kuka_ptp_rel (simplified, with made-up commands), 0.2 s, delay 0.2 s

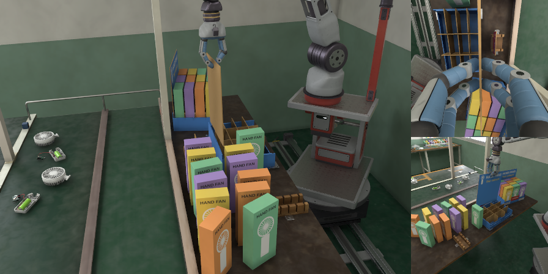R joints 35 17 91 7 69 12, 752 -294 372, 9 6 -99, 64 -77 1, 0, tips 18 -6 146, 18 8 146, -18 8 146, -18 -6 146. Torso joints 381. Base. Camera 1988 414 834, -75 -46 -47, -50 86 -4

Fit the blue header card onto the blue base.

PTP_REL {A1 -0.02, A2 0.26, A3 1.09, A4 -0.06, A5 -1.53, A6 -0.13}
GRIP(0.6)
